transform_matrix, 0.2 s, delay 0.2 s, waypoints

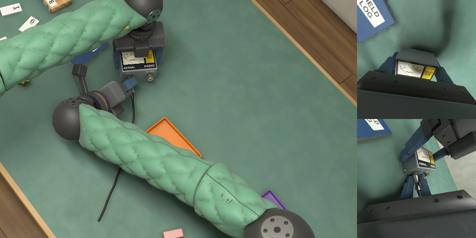R 921 -205 30, 79 -39 -47, 21 -55 81, 17. L 990 -208 28, -7 -3 -100, 38 -93 0, 85. Camera 286 -304 1184, 45 -3 -89, 21 -97 13
right matrix: 0.573 0.212 0.791 0.921 0.739 -0.550 -0.388 -0.205 0.353 0.808 -0.472 0.030; gripper: 0.017
left matrix: 0.923 0.378 -0.068 0.990 0.377 -0.926 -0.028 -0.208 -0.073 0.000 -0.997 0.028; gripper: 0.085

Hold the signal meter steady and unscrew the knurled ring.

right matrix: 0.611 0.282 0.740 0.922 0.650 -0.712 -0.266 -0.206 0.451 0.644 -0.618 0.027; gripper: 0.024
left matrix: 0.920 0.386 -0.062 0.990 0.386 -0.922 -0.024 -0.205 -0.066 -0.002 -0.998 0.027; gripper: 0.075
